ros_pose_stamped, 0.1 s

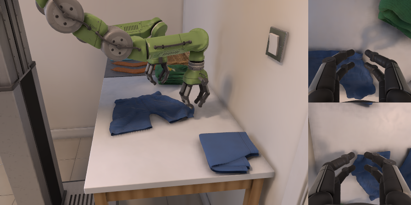R 579 -59 856, 0 0 -100, -98 -19 0, 21, tips 19 -19 146, 18 19 147, -18 19 147, -18 -19 147. L 465 207 856, 0 0 -100, 97 24 0, 24, tips 19 20 147, 18 -20 146, -18 -20 147, -18 20 147. Base. Camera 308 -971 1336, 11 89 -45, 99 -12 -1
right_pose: {position: {x: 0.5785, y: -0.0592, z: 0.8563}, orientation: {x: 0.772, y: -0.635, z: 0.002, w: 0.001}}
right_gripper: {position: 0.0215}
right_thumb: {thumb_x: 0.0188, thumb_y: -0.0187, thumb_z: 0.1465}
right_index: {index_x: 0.0184, index_y: 0.0187, index_z: 0.1467}
right_middle: {middle_x: -0.0184, middle_y: 0.0189, middle_z: 0.1467}
right_ring: {ring_x: -0.0184, ring_y: -0.0189, ring_z: 0.1467}
left_pose: {position: {x: 0.4650, y: 0.2072, z: 0.8563}, orientation: {x: -0.615, y: -0.789, z: 0.000, w: 0.002}}
left_gripper: {position: 0.0236}
left_thumb: {thumb_x: 0.0185, thumb_y: 0.0197, thumb_z: 0.1465}
left_index: {index_x: 0.0184, index_y: -0.0199, index_z: 0.1465}
left_middle: {middle_x: -0.0184, middle_y: -0.0202, middle_z: 0.1468}
left_ring: {ring_x: -0.0184, ring_y: 0.0200, ring_z: 0.1468}
base: {forward: 0.0000, left: 0.0000, turn_left: 0.000}

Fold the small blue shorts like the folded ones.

right_pose: {position: {x: 0.5783, y: -0.0594, z: 0.8560}, orientation: {x: 0.772, y: -0.635, z: 0.002, w: 0.000}}
right_gripper: {position: 0.0209}
right_thumb: {thumb_x: 0.0188, thumb_y: -0.0178, thumb_z: 0.1465}
right_index: {index_x: 0.0184, index_y: 0.0178, index_z: 0.1467}
right_middle: {middle_x: -0.0184, middle_y: 0.0180, middle_z: 0.1467}
right_ring: {ring_x: -0.0184, ring_y: -0.0180, ring_z: 0.1466}
left_pose: {position: {x: 0.4646, y: 0.2075, z: 0.8561}, orientation: {x: -0.615, y: -0.788, z: 0.000, w: 0.002}}
left_gripper: {position: 0.0237}
left_thumb: {thumb_x: 0.0185, thumb_y: 0.0198, thumb_z: 0.1465}
left_index: {index_x: 0.0184, index_y: -0.0200, index_z: 0.1464}
left_middle: {middle_x: -0.0184, middle_y: -0.0203, middle_z: 0.1467}
left_ring: {ring_x: -0.0184, ring_y: 0.0200, ring_z: 0.1469}
